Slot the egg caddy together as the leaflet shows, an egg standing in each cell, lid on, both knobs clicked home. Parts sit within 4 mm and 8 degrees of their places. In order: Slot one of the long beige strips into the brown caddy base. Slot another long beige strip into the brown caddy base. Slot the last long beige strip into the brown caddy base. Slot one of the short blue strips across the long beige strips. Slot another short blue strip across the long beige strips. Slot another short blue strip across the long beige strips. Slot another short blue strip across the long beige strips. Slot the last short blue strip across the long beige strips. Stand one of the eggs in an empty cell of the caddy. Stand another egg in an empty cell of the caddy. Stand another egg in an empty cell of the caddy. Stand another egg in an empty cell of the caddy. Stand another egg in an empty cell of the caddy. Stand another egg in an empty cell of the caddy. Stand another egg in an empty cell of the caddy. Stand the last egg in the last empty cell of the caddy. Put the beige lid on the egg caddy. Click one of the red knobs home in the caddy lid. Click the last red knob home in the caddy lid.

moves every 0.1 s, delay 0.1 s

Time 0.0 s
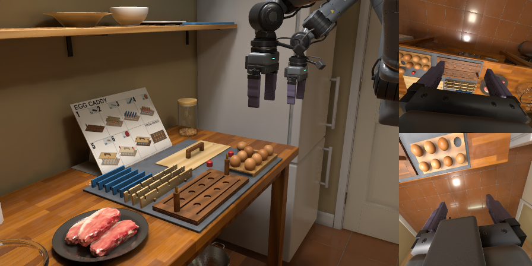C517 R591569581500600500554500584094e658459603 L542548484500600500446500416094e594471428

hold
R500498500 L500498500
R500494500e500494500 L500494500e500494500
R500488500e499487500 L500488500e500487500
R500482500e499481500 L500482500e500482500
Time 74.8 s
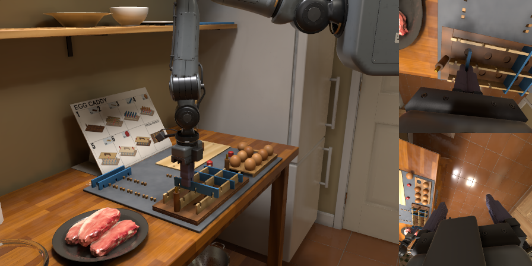C517 R651527594500600500600500494094e702417547 L489613496499600500554501584005e495469512

L481500496
L484505496
L489507497
L493507499
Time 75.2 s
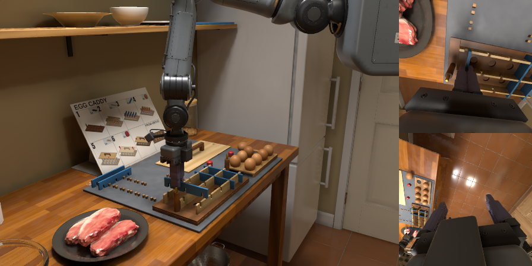C517 R651527594500600500600500494094e702417547 L483614494499600500554501584005e495471512

hold
L499502500
hold
hold
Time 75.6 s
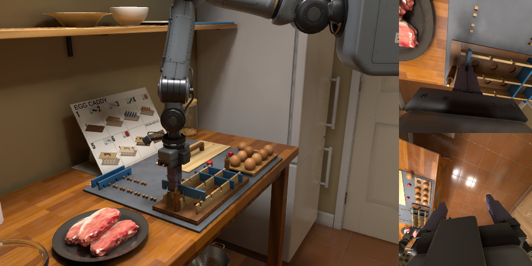C517 R651527594500600500600500494094e702417547 L482615494499600500554501584005e494473512

L500506500
L500512501501500500500
L500513501
L500511500
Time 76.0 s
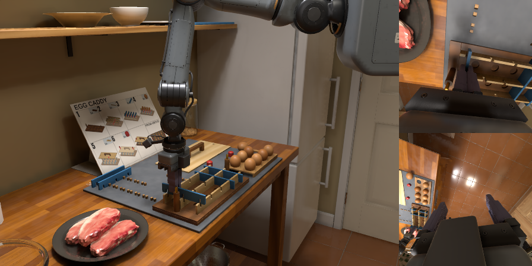C517 R651527594500600500600500494094e702417547 L482619494499600501554500584005e493476512

L500510499
L500510500
L500510500
L500509500
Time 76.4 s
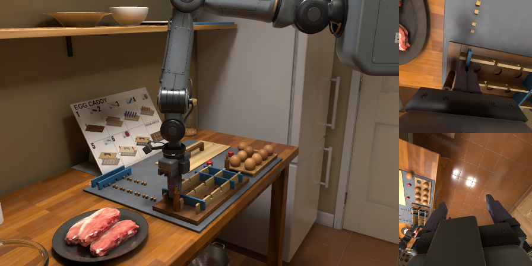C517 R651527594500600500600500494094e702417547 L482623494499600501554500584005e493480513

L500505500
hold
hold
L500501500500500500510
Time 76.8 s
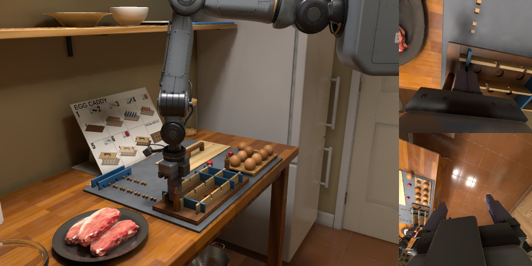C517 R651527594500600500600500494094e702417547 L481625494499600501554500584005e492482513

L500501500500500500509
hold
hold
hold
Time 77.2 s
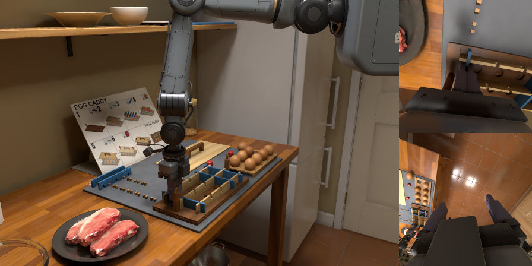C517 R651527594500600500600500494094e702417547 L481625494499600501554500584014e492483513

hold
L500498500
L500486500
L499473500500500500510e504471495
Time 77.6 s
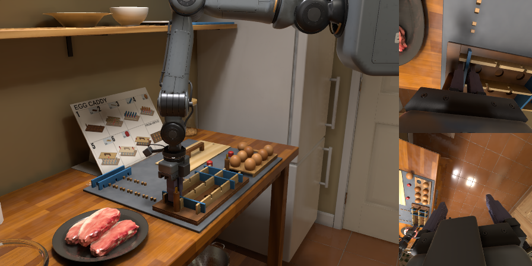C517 R651527594500600500600500494094e702417547 L482623494499600501554500584014e493480513

L493463504500495500500
L488461509500489499500
L479473514500480499500
L474491517500473499500
